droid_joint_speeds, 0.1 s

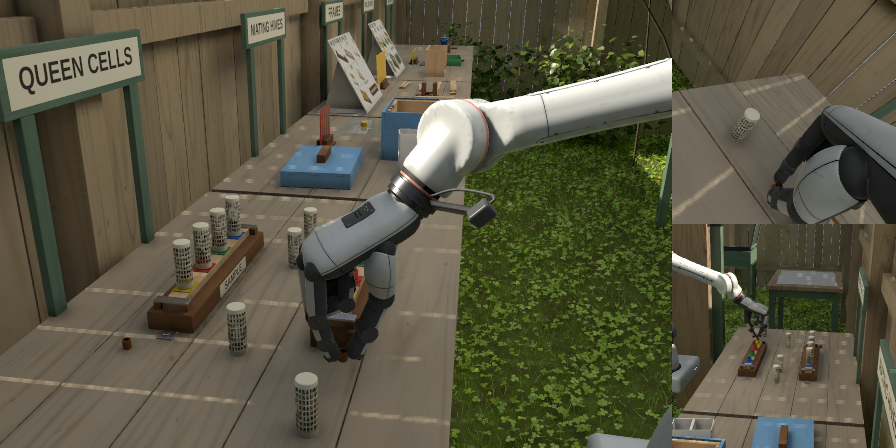R joints 5 -18 125 17 47 -58, 515 53 49, 4 2 -100, 91 41 5, 0, tips 21 51 177, 23 79 178, 9 63 90, -14 59 80, -31 59 72. Torso joints 301. Camera 365 719 471, 21 -91 -36, -97 -23 0

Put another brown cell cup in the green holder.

[0.39, -0.03, -0.36, -0.21, 0.45, -0.05, 1.00, 0.000, 0.000, 0.000, 0.000, 0.000, 0.000, 0.000, 0.000, 0.000, 0.000, 0.000, 0.000, 0.000, 0.000, 0.000, 0.000]
